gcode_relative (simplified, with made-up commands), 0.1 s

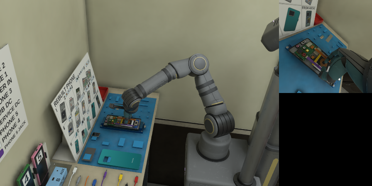R 466 -38 43, 12 15 -98, -1 -99 -15, 7, tips 14 26 90, 14 55 95, 5 36 62. Base. Camera 266 979 928, 12 -81 -57, -99 -16 3

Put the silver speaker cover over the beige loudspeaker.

G91 G1 X0.4 Y-0.2 Z0.1 A0.0 B0.0 C0.0 S6.2
